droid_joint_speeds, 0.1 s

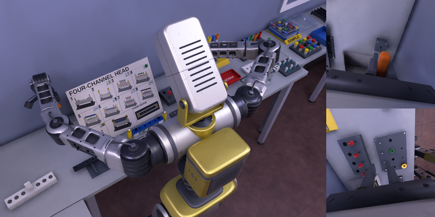R joints 97 64 -107 111 -91 79 -45, 407 -288 172, 0 0 -100, -100 -3 0, 27. L joints 78 33 -77 41 78 -87 -81, 592 354 147, 0 0 -100, 100 3 0, 15. Torso joints 471. Base. Camera -383 428 1216, 54 -37 -76, -53 -84 3

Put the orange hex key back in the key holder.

[0.00, 0.00, 0.00, 0.00, 0.00, 0.00, 0.00, 0.75, -0.07, -0.03, 0.01, -0.05, -0.01, 0.07, -0.03, 1.00, 0.000, 0.000, 0.000, 0.00]
